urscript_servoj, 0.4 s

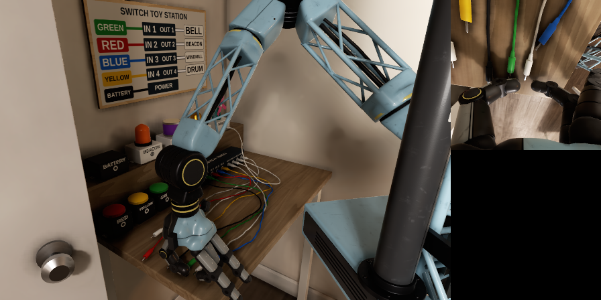R joints -32 45 51 126 -56 40 -111, 195 484 9, -3 -5 -100, -58 -81 6, 19, tips 0 -22 158, 30 122 159, 0 20 160, -30 125 157. Torso joints 438. Base. Camera -346 504 528, 92 -17 -35, -18 -98 0
servoj([-0.5580, 0.7934, 0.8917, 2.1935, -0.9816, 0.7058, -1.9376])
rq_move(224)
set_thumb([0.000, -0.022, 0.158])
set_index([0.030, 0.122, 0.159])
set_middle([0.000, 0.020, 0.160])
set_ring([-0.030, 0.125, 0.157])
set_torso([0.438])
set_base([0.000, 0.000, 0.0000])

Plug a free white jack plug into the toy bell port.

servoj([-0.5316, 0.7805, 0.8637, 2.2218, -0.9953, 0.6703, -1.9579])
set_index([0.030, 0.125, 0.157])
set_middle([0.000, 0.019, 0.160])
set_base([0.000, 0.000, -0.0001])
